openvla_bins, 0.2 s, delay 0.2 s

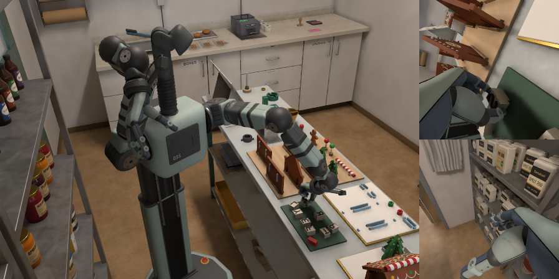R -110 3 815, 65 75 14, -56 59 -58, 81, tips 13 -10 103, 18 89 104, 3 90 105, -11 90 102. L 393 254 1510, -19 86 47, 17 51 -85, 17, tips 13 -19 104, 13 -60 105, 5 -37 59, -8 -34 53. Base. Camera 1048, -6 -85 -53

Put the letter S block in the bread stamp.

128 128 128 128 128 128 255 128 128 128 128 128 128 128 128 128 128 128 128 128 122 125 128 128 128 6 128 128 128 128 128 128 128 128 127 128 128 127 128 128 128
